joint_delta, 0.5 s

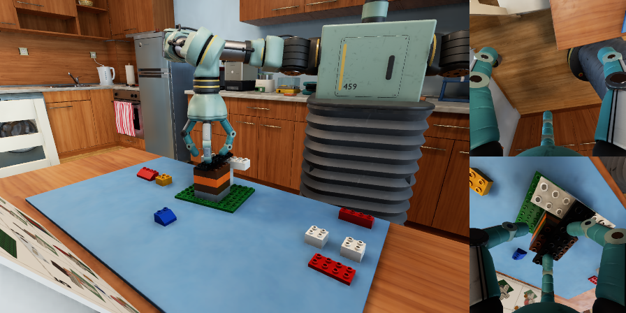R joints 104 69 -109 119 -119 100 115, 401 -359 858, 0 0 -100, 12 99 0, 59, tips 0 -37 140, 33 19 139, -32 19 139. L joints 112 50 -96 95 -118 124 -87, 496 301 1010, 0 0 -100, 0 -100 0, 142, tips 0 82 147, 71 -41 147, -71 -41 147. Torso joints 276. Base. Camera 945 -98 1050, -90 -32 -31, -34 94 0

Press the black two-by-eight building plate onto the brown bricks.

R475498497497492475512501t500499499i500500499m500501500 L499497499496500500499500 B500500500
